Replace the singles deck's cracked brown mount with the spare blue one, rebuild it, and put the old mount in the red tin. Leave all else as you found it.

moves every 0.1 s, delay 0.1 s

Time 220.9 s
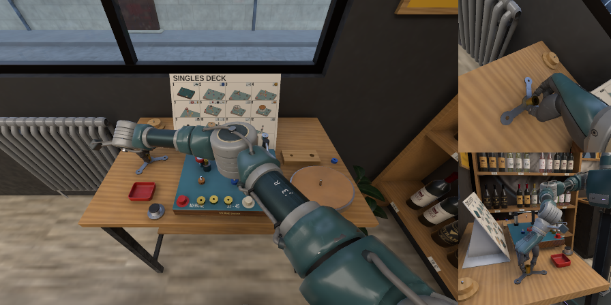C545 R418630369500600500474500596007t515532624i515563626m506545563r490542556l478541551e503568316

Rt500499500i500502500
Rt500498500i500502500
Rt500495500i500505500m500500501r500500501l500500501
Rt500491500i500507500m500498504r500500503l500500503
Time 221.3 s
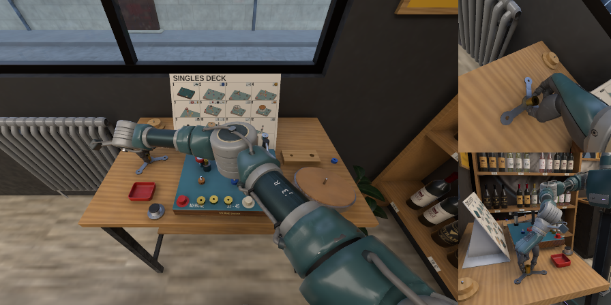C545 R418630369500600500474500596011t515530624i515566626m506545563r490542556l478541551e503568316

Rm500497505r500499503l500499503
Rm500498508r500498507l501498505
Rm500500506l500499503
Rm500501505r500500504l500500503
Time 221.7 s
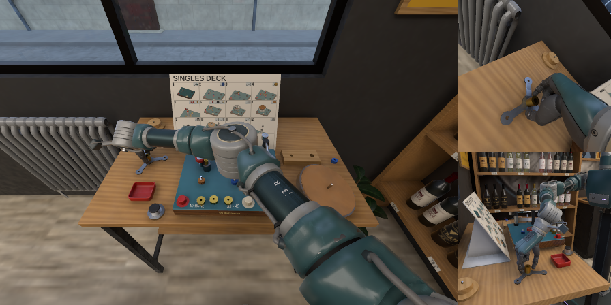C545 R418630369500600500474500596020t515522624i515572626m506542570r490540562l478540556e503568316

Rr500500502l500500502
Rr500500502
R500498499
R500495499m500500501l501500501
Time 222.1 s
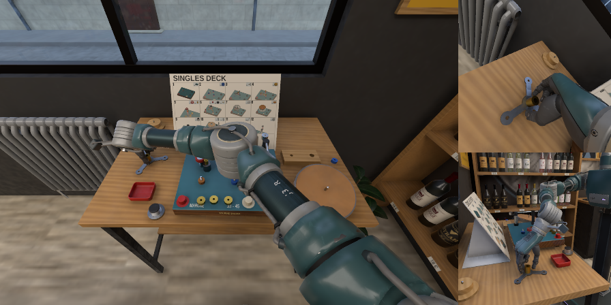C545 R418630369500600500474500596021t515521624i515573626m506543574r490540565l478540558e503568316

R500492499
R501489499
R501486499
R504480497500502500500
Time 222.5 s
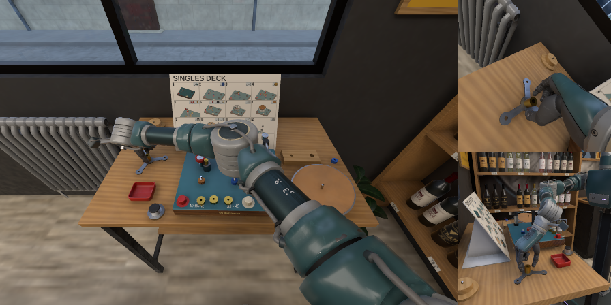C545 R418626369500600500474500596021t515521624i515573626m506543574r490540566l479540559e503566317

R509476494500504500500
R521477486500509500500
R534481479500513500500
R542484474500516500500
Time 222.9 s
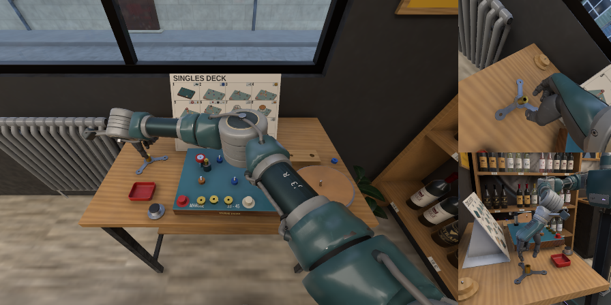C545 R424617365500600500483500599021t515521624i515573626m506543574r490540566l479540559e513560321

R545485472499517500500
R545485471499518499500
R545484471499518499500
R545484471499518499500
